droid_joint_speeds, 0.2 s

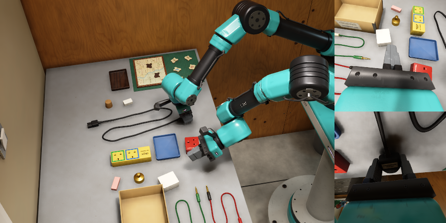R joints -10 57 82 -21 61 20, 685 -160 36, -23 -3 -97, 10 -99 1, 46. L joints -17 49 106 42 -47 133, 713 106 103, 89 9 -44, 4 -99 -11, 0. Camera 904 1068 1386, -8 -68 -73, -99 16 -5

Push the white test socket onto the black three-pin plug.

[0.00, 0.00, 0.00, 0.00, 0.00, 0.00, 0.62, 0.02, 0.01, 0.02, 0.34, -0.34, 0.43, 0.99]
